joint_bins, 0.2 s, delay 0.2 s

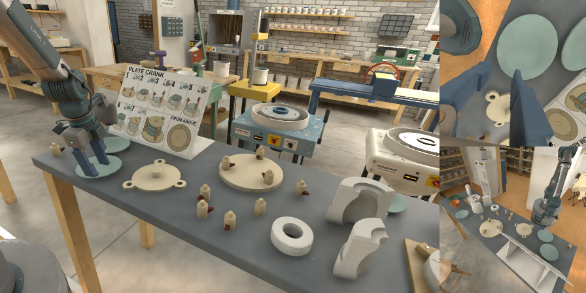R joints -17 10 136 -12 23 107, 424 99 915, 23 -1 -97, 96 18 22, 40. Torso joints 118. Base. Camera -14 -467 1316, 82 34 -46, 41 -91 6

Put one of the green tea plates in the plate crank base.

125 128 128 127 127 134 114 128 128 128 128
